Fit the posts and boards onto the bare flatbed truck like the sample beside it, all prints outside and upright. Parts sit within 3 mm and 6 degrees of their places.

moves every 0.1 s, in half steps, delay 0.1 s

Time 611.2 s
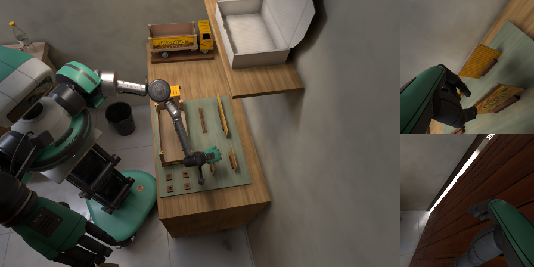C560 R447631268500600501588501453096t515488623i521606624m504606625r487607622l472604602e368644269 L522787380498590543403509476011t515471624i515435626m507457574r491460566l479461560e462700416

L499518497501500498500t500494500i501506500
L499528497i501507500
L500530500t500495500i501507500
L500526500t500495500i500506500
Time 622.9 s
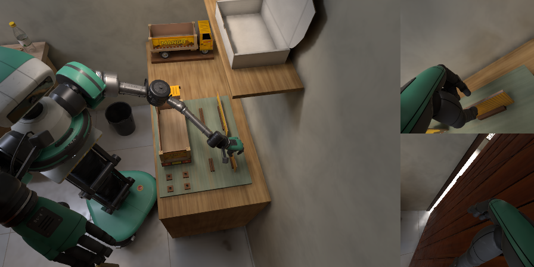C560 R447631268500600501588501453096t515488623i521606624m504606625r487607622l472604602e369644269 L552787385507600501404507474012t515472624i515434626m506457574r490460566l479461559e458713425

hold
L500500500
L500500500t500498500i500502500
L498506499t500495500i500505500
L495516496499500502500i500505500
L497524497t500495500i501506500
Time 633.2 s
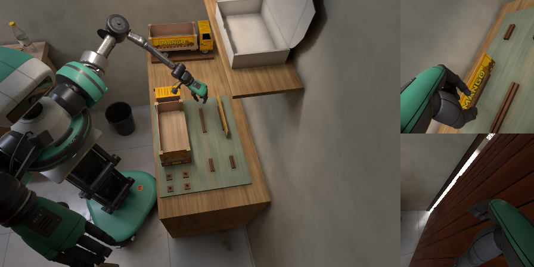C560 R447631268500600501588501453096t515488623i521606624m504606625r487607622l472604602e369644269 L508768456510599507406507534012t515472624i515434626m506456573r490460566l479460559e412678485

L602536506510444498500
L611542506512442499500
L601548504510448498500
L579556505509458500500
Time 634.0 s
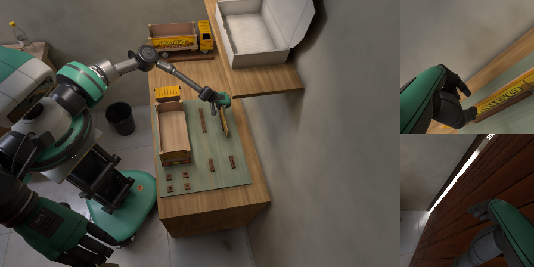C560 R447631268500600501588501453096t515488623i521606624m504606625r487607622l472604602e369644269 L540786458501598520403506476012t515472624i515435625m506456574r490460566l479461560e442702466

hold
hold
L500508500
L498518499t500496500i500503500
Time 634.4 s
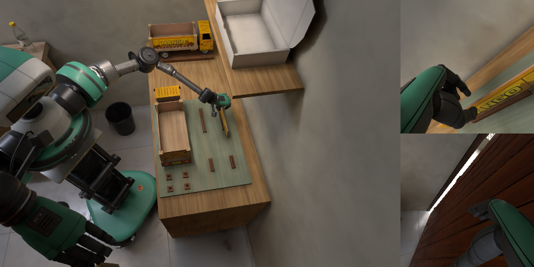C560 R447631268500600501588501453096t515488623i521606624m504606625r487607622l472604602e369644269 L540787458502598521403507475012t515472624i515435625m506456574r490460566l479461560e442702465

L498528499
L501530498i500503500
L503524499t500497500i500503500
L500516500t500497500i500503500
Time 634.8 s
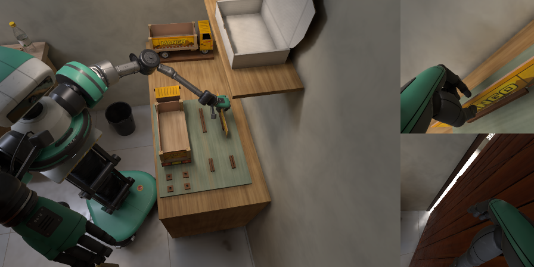C560 R447631268500600501588501453096t515488623i521606624m504606625r487607622l472604602e369644269 L540793458502598521403507475007t515468624i516438625m506456574r490460566l479461560e443705463

L500510500t500497500i500504500
Lt500497500i500504500
Lt500497500i500504500
Lt500497500i500504500
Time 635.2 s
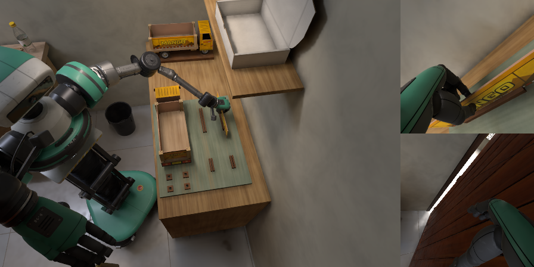C560 R447631268500600501588501453096t515488623i521606624m504606625r487607622l472604602e369644269 L540795458502598521403507475001t515465624i516442625m506456574r490460566l479461560e444706462

Lt500497500i501504500
Lt500497500i501504500
Lt500496500i501504500
Lt500499500i500501500
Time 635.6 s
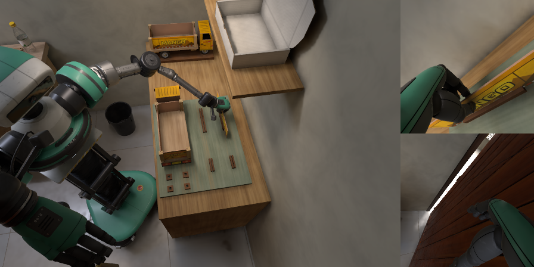C560 R447631268500600501588501453096t515488623i521606624m504606625r487607622l472604602e369644269 L540795458502598521403507475000t515462624i517446626m506456574r490460566l479461560e444706462

Lt500496499i500505498m500501499r500500499l500499498
Lt501495498i501506497m500500497r500500497l501500497
L500498500t501493498i501508498l501500497
L500480500i501507498m500500497r500500497l501499497
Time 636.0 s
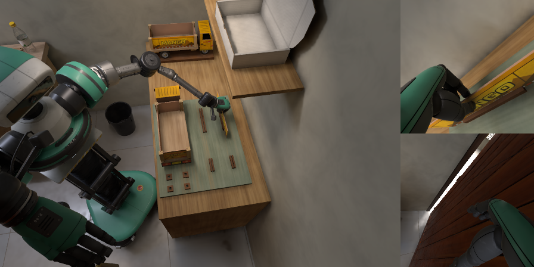C560 R447631268500600501588501453096t515488623i521606624m504606625r487607622l472604602e369644269 L540795458502598521403507475000t515461624i517447625m506456572r490460564l479461558e444706462

L500456500501506498500m500500497r500500497l501500498
L498430499501526498500m500500497l500500498
L496416500500546500500i501506498m500500497r500500497l500500498
L495416502499558502500
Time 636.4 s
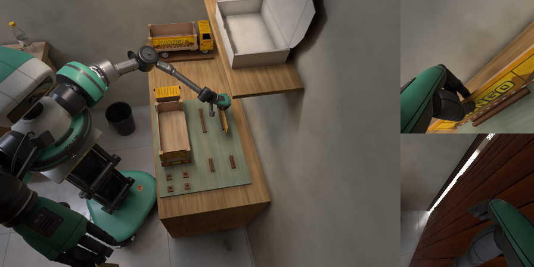C560 R447631268499600501588501453096t515488623i521606624m504606625r487607622l472604602e369644269 L540785458505598521401508487000t515461624i516447626m506456568r490460561l479461555e441702466

L495420502499560502500m500500497r500499498
L496426500500560500500l500499499
L491432496500560500500
L484436493500560500500
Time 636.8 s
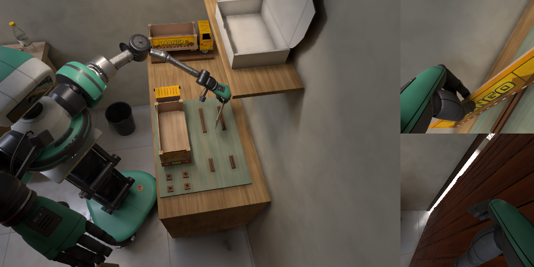C560 R447631268500600501588501453096t515488623i521606624m504606625r487607622l472604602e369644269 L539769458513598517405507529000t515461624i516447626m506456565r490459559l478460553e434694475

L475438487498564499500r500499499
L465442480499572502500
L458444472499578502500
L449450466497582501500
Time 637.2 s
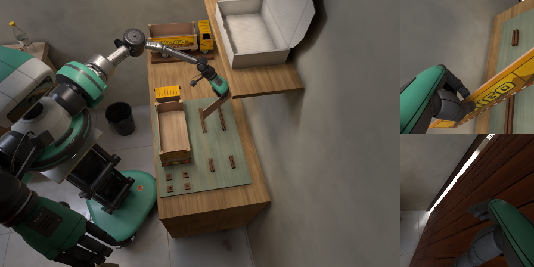C560 R447631268500600501588501453096t515488623i521606624m504606625r487607622l472604602e369644269 L533757454519598510429507571000t515461624i516447626m506456565r490458558l478459553e429689478

L445456462497586501500
L441464460497588501500
L440470458499588502500
L438474457499588502500
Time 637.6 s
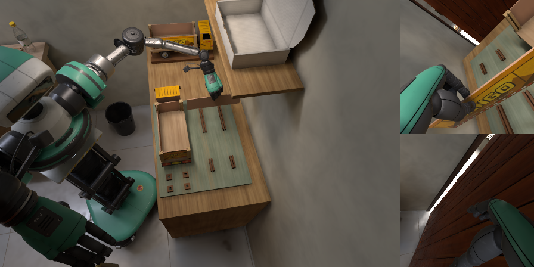C560 R447631268500600501588501453096t515488623i521606624m504606625r487607622l472604602e369644269 L521748446522597496483508598000t515461624i516447626m506456565r490458558l478459553e428688479

L436478456498588504500
L434478453498588504500
L432478452498588504500
L429476448499586502500
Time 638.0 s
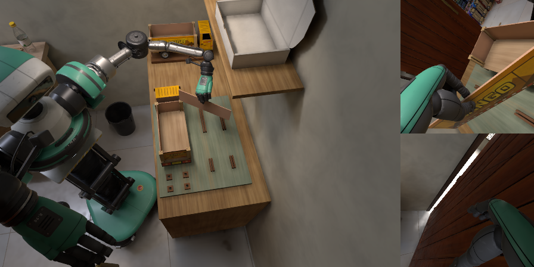C560 R447631268500600501588501453096t515488623i521606624m504606625r487607622l472604602e369644269 L508743436515597483544509589000t515461624i516447626m506456565r490458558l478459553e432690476

L427478448499586502500
L429478448501580503500
L433484450500570504500
L444500458499556502500e512498492
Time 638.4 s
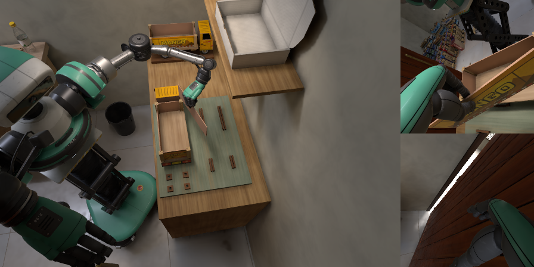C560 R447631268500600501588501453096t515488623i521606624m504606625r487607622l472604602e369644269 L492738426504597477586508550000t515461624i516447626m506456565r490458558l478459553e436691473

L457516468499542502500
L475524482499526502500
L489524495501516503500
L498520499
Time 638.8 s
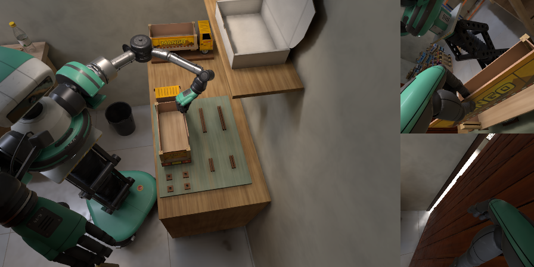C560 R447631268500600501588501453096t515488623i521606624m504606625r487607622l472604602e369644269 L485742421497597477596509525000t515461624i516447626m506456565r490458558l478459553e438691471

L500516500
L500512500
L500510500
L500510500
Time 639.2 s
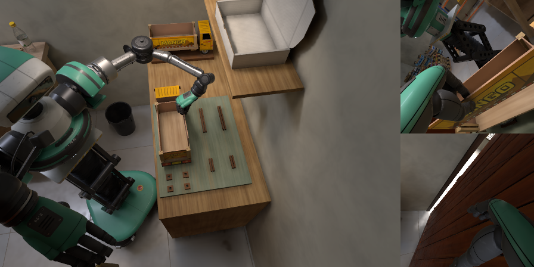C560 R447631268500600501588501453096t515488623i521606624m504606625r487607622l472604602e369644269 L485745421496597477597510524000t515461624i516447626m506456565r490458558l478459553e439692471

L500508500
L500506500
L500504500
hold
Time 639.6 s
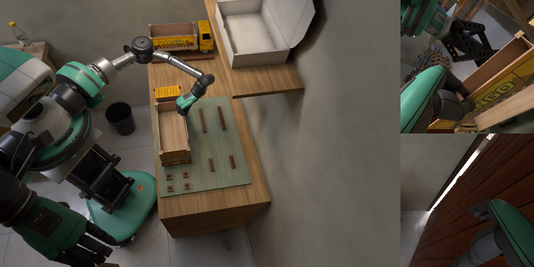C560 R447631268500600501588501453096t515488623i521606624m504606625r487607622l472604602e369644269 L485747421496597477597510524000t515461624i516447626m506456565r490458558l478459553e439693470

hold
L498500499
L499502502498500499500
L498506505
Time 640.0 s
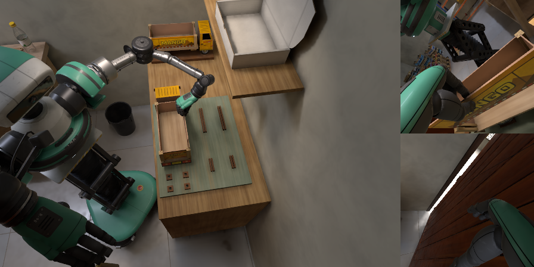C560 R447631268500600501588501453096t515488623i521606624m504606625r487607622l472604602e369644269 L485747420496597477597510524000t515461624i516447626m506456565r490458558l478459553e439693470

L499508506496502500500
L500508504
L499506502
L498506499
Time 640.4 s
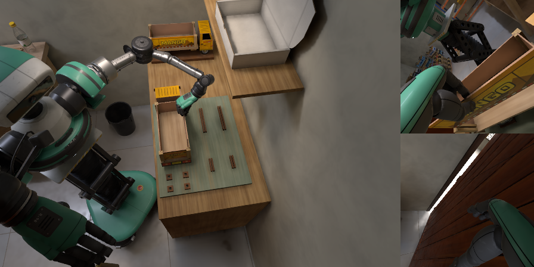C560 R447631268500600501588501453096t515488623i521606624m504606625r487607622l472604602e369644269 L485749422496597475597510523000t515461624i516447626m506456565r490458558l478459553e439693471

L498508499
L500510500
L500510500
L500508500
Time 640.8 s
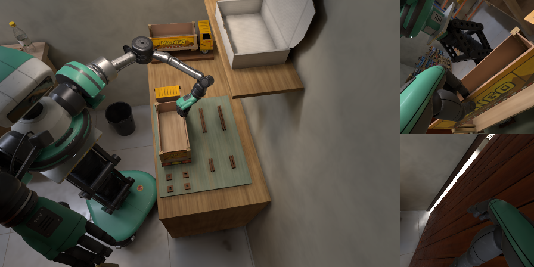C560 R447631268500600501588501453096t515488623i521606624m504606625r487607622l472604602e369644269 L485751421496597475597510522000t515461624i516447626m506456565r490458558l478459553e439693471

hold
hold
hold
hold
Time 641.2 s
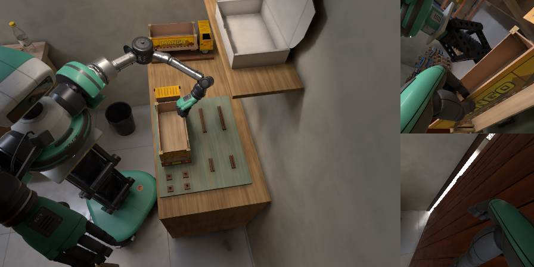C560 R447631268500600501588501453096t515488623i521606624m504606625r487607622l472604602e369644269 L485752421496597475597510522000t515461624i516447626m506456565r490458558l478459553e439693471

hold
hold
L500498500
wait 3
L498508499
L498520499
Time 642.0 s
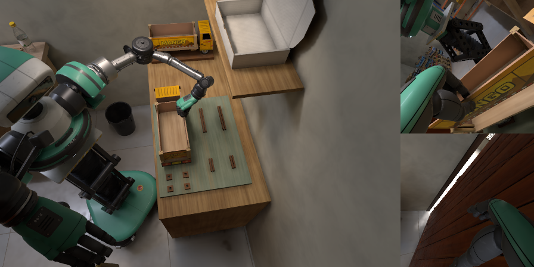C560 R447631268500600501588501453096t515488623i521606624m504606625r487607622l472604602e369644269 L485751421496597475597510523000t515461624i516447626m506456565r490458558l478459553e439693471

L500534500
L500544500
L500548500
L500548500500502500500
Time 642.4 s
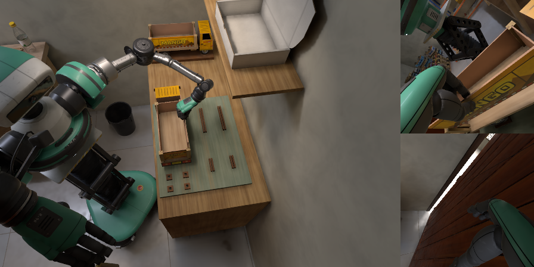C560 R447631268500600501588501453096t515488623i521606624m504606625r487607622l472604602e369644269 L485758421496597475597510523000t515461624i516447626m506456565r490458558l478459553e439695470

L499546502
L499540502
L498532499
L498522499
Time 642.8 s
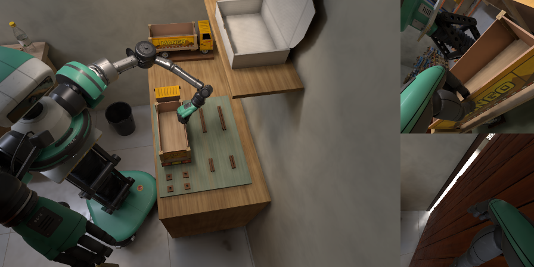C560 R447631268500600501588501453096t515488623i521606624m504606625r487607622l472604602e369644269 L485768421495597475597510522000t515461624i516447626m506456565r490458558l478459553e441698468

L500514500
L500508500
hold
hold
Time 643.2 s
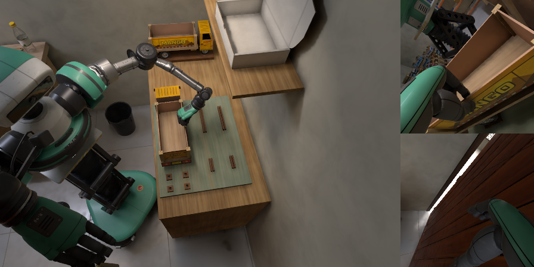C560 R447631268500600501588501453096t515488623i521606624m504606625r487607622l472604602e369644269 L485772421495597475597510522000t515461624i516447626m506456565r490458558l478459553e441699467

hold
Lt500497499i501503499
L500498500t499500500i500501500
L500496500t500501500i500499500
L500496500t500502500i499499500
L500494500t501502500i500498500
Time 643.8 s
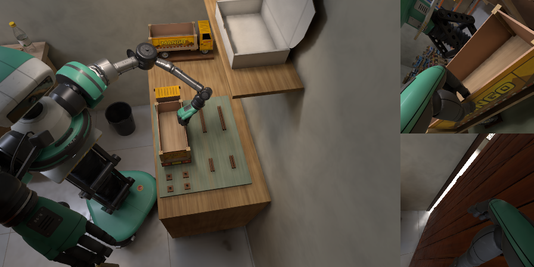C560 R447631268500600501588501453096t515488623i521606624m504606625r487607622l472604602e369644269 L484771421496597475597510522000t515462625i516446626m506456565r490458558l478459553e441699467

L500490500t500503500i499497500
L500476500t500508500i499491500m500500502r500500502l500500502
L500458500t500513500i499486500r500500504
L498432499t500516500i499482500m500501507
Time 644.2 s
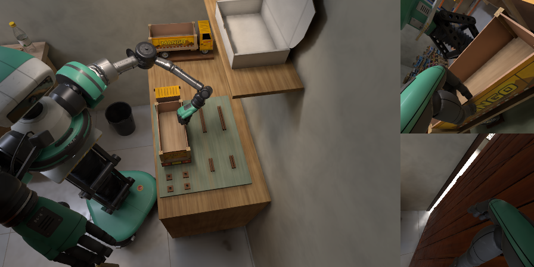C560 R447631268500600501588501453096t515488623i521606624m504606625r487607622l472604602e369644269 L485768421496597475597510522005t515468625i516441626m507456566r490458559l478459554e441698468

L495412496r500500503l500500502
L483398488m500500505
L467400476r500500502
L443426461m500499502r500500502l500500502
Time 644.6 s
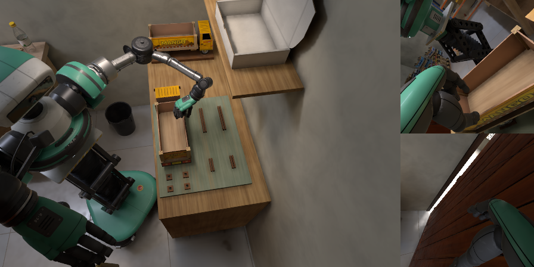C560 R447631268500600501588501453096t515488623i521606624m504606625r487607622l472604602e369644269 L482749420496597475597510522026t515481625i515425626m507457572r490458563l478459556e438694471

L424456449
L422480450
L432494456r500501501
L451500467497498501500l501501501
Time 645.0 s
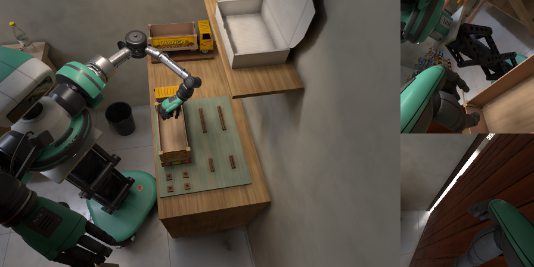C560 R447631268500600501588501453096t515488623i521606624m504606625r487607622l472604602e369644269 L467740410496597476597509522027t515482625i515425626m507456574r490458565l478459558e432690476

L469502477r500501501
L483502488l501501501
hold
hold
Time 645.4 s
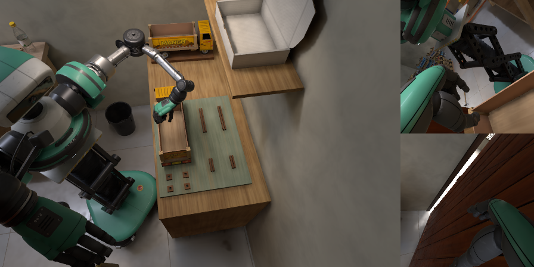C560 R447631268500600501588501453096t515488623i521606624m504606625r487607622l472604602e369644269 L461741406496597475597510522027t515482625i515425626m507456574r490460566l479460559e430688478

hold
hold
hold
hold
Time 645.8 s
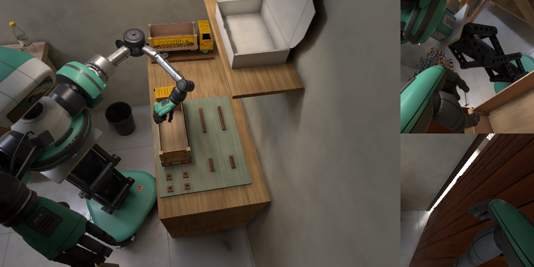C560 R447631268500600501588501453096t515488623i521606624m504606625r487607622l472604602e369644269 L461741406496597475597510522027t515482625i515425626m507456574r490460566l479461559e430688478

hold
hold
hold
hold
